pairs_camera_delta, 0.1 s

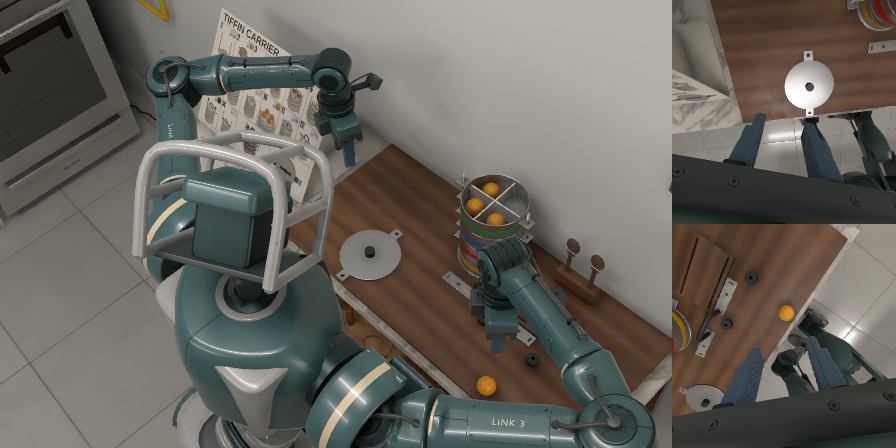R 268 181 1294, 11 60 79, -5 80 -60, 48. L 17 -141 1519, 11 62 78, 37 70 -61, 41. Base. Camera 1378, -10 -61 -78

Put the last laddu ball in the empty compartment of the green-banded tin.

R: position x=+4 y=+28 z=+34 rotation rx=-0.6 ry=+0.1 rz=+0.0 | L: position x=+0 y=+0 z=+0 | base forward=+0 left=+0 turn_left=+0.0
